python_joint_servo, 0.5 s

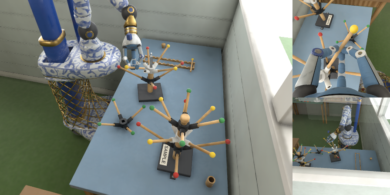R joints -26 -4 -52 130 -66 42 -132, 363 -315 252, 14 -70 -70, -85 27 -44, 4, tips 0 -15 146, 5 5 145, -6 5 144. Torso joints 457. Base. Camera 469 -1070 819, -4 70 -71, 100 7 1
arm.servo_j([-0.457, -0.067, -0.908, 2.265, -1.152, 0.725, -2.296])
arm.gripper.move(0.004)
arm.move_thumb(0.000, -0.015, 0.146)
arm.move_index(0.005, 0.005, 0.145)
arm.move_middle(-0.006, 0.005, 0.144)
torso.move(0.457)
base.move(0.000, 0.000, 0.000)

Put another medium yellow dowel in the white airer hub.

arm.servo_j([-0.447, -0.025, -0.919, 2.266, -1.182, 0.677, -2.305])
arm.gripper.move(0.001)
arm.move_thumb(0.000, 0.002, 0.137)
arm.move_index(-0.012, -0.007, 0.131)
arm.move_middle(0.009, -0.006, 0.133)
